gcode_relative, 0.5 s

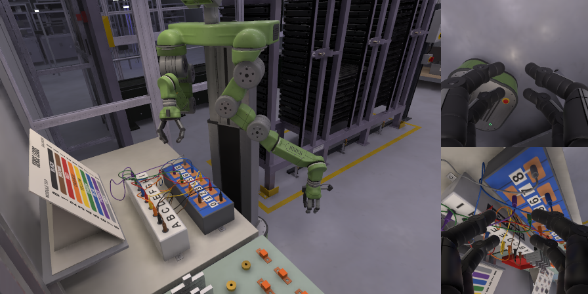R 280 -93 1053, 36 22 -90, -53 85 0, 41, tips 19 -29 147, 18 28 147, -18 28 147, -18 -28 147. L 3 490 669, 0 1 -100, 89 47 0, 24, tips 18 20 146, 18 -20 147, -18 -20 147, -18 20 147. Base. Camera 1040 661 1586, -73 -48 -49, -52 85 -6

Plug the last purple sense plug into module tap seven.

T1 G91 G1 X-8.8 Y-4.9 Z17.0 A0.0 B0.0 C0.0 S50.0
T2 G91 G1 X-0.3 Y0.1 Z0.0 A0.0 B0.0 C0.0 S23.3
